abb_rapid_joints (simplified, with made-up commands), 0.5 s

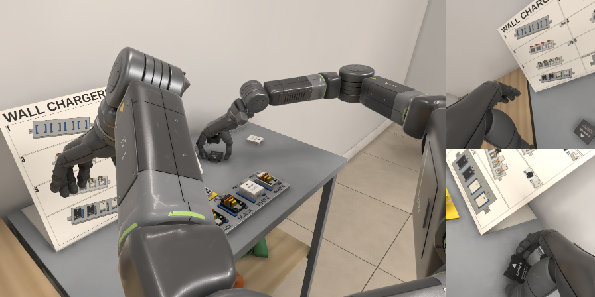R joints 97 51 -95 91 71 -52 33, 612 -252 16, 0 0 -100, 97 24 0, 54, tips 15 11 125, 24 82 126, 6 79 126, -10 40 66, -22 39 60. L joints 115 50 -85 97 76 -82 48, 567 238 208, 0 0 -100, -100 0 0, 96, tips 15 12 123, 21 -106 124, 4 -106 125, -13 -107 122, -28 -104 102. Torso joints 208. Base. Camera 232 551 525, 35 -80 -48, -91 -42 3
T_ROB_R: MoveAbsJ [97.4,51.3,-95.3,90.7,70.8,-52.1,32.6], v10, fine, tool0;
T_ROB_R: g_MoveTo 54.4;
T_ROB_R: Set_thumb [14.9,11.4,124.6];
T_ROB_R: Set_index [23.8,82.1,125.7];
T_ROB_R: Set_middle [6.3,79.5,125.8];
T_ROB_R: Set_ring [-9.9,40.2,65.7];
T_ROB_R: Set_little [-21.5,38.8,59.9];
T_ROB_L: MoveAbsJ [114.9,50.0,-84.7,97.4,76.4,-82.2,47.8], v10, fine, tool0;
T_ROB_L: g_MoveTo 96.0;
T_ROB_L: Set_thumb [15.1,12.0,123.1];
T_ROB_L: Set_index [21.1,-105.7,124.2];
T_ROB_L: Set_middle [4.0,-106.2,125.3];
T_ROB_L: Set_ring [-12.5,-106.9,121.5];
T_ROB_L: Set_little [-28.1,-104.4,102.2];
Set_torso [208.2];
Set_base [0.0,0.0,0.0];

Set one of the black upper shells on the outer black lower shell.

T_ROB_R: MoveAbsJ [97.4,51.3,-95.3,90.7,70.7,-52.1,32.6], v10, fine, tool0;
T_ROB_R: g_MoveTo 37.3;
T_ROB_R: Set_thumb [15.0,18.9,124.6];
T_ROB_R: Set_index [23.8,72.0,125.8];
T_ROB_R: Set_middle [6.3,67.8,125.8];
T_ROB_R: Set_little [-21.3,38.7,59.9];
